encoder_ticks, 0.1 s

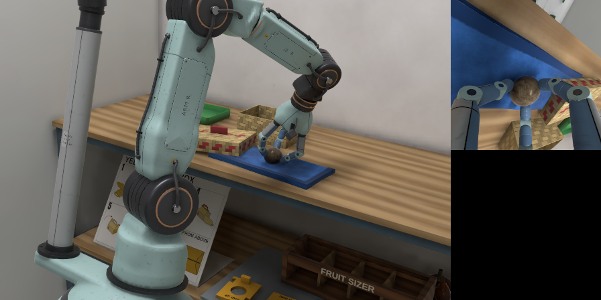R joints 22 -3 111 31 71 -121, 381 -29 39, 3 42 -91, 6 90 42, 42, tips 0 -29 146, 26 14 146, -25 14 146. Torso joints 57. Base. Camera -813 -689 536, 78 53 -34, 57 -82 4
2301,2013,3308,2398,2856,670,42,0,-29,146,26,14,146,-25,14,146,57,0,0,2048

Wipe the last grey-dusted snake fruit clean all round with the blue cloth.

2277,2078,3219,2338,2946,739,27,0,-19,143,17,5,142,-16,6,142,57,0,0,2048
